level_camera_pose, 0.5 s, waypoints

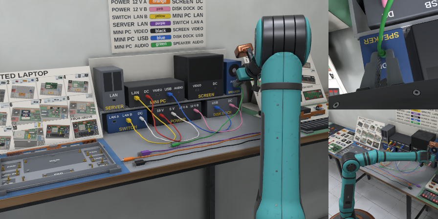R 317 269 1500, -32 55 77, -92 0 -39, 10. Camera 415, -1 24 97, 100 4 0
R579567625468555577408500461010

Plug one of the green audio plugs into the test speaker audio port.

R579567625468554577408500461020
